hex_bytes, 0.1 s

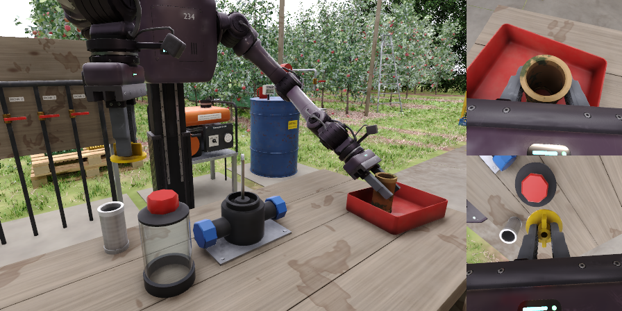R -167 101 412, 0 100 0, 3 0 -100, 17. L 409 295 665, 56 59 -58, -72 0 -69, 49. Base. Camera 362, 0 28 96, 100 2 0

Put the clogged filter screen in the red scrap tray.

800800800800800800FFF800800800800800800501800800800
